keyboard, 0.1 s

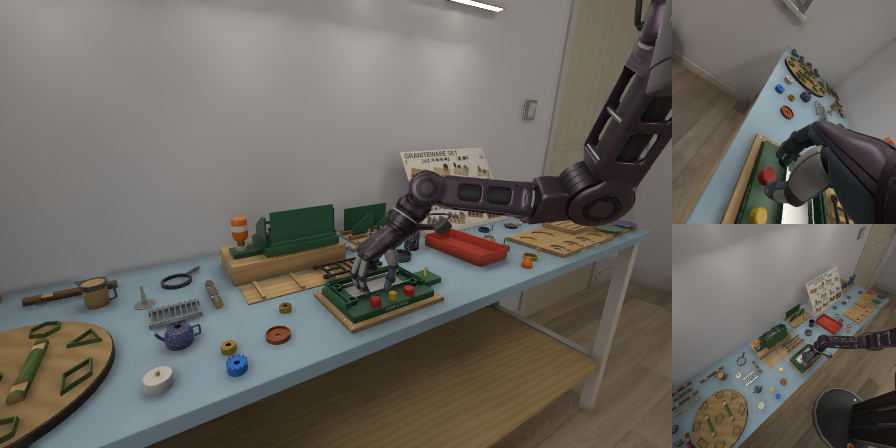R 73 292 553, 1 100 0, -97 1 -25, 30, tips 13 18 105, 20 60 106, 5 60 105, -9 33 55, -18 33 50. Base. Camera 355, 0 29 96, 100 1 0

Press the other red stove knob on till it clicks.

> x1
